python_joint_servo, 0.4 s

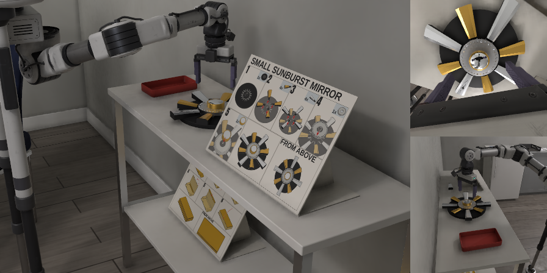R joints 66 110 -89 90 110 -91 164, 753 -175 116, 1 0 -100, 65 -76 0, 110. Torso joints 515. Base. Camera -85 -1776 698, 41 82 -39, 89 -45 0
arm.servo_j([1.151, 1.923, -1.550, 1.568, 1.922, -1.583, 2.865])
arm.gripper.move(0.110)
torso.move(0.515)
base.move(0.000, 0.000, 0.000)

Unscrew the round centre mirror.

arm.servo_j([1.150, 1.871, -1.618, 1.610, 1.861, -1.513, 2.876])
arm.gripper.move(0.076)
